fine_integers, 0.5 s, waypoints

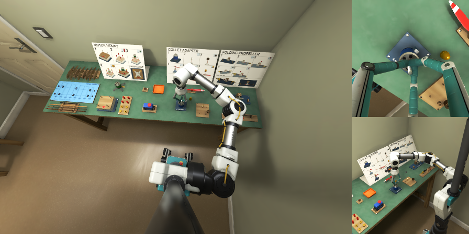R 571 48 89, 2 -4 -100, 31 -95 5, 2, tips 0 -8 199, 5 -2 196, 4 7 195. Base. Camera 99 9 943, 35 6 -93, 17 -98 0
57050,4756,8908,30554,4882,199,191,0,-839,19873,506,-243,19610,414,691,19516,0,0,0

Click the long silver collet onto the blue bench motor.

56780,4546,8858,30890,4950,128,864,0,-1242,19910,1002,203,19717,89,963,19519,-24,-9,-1
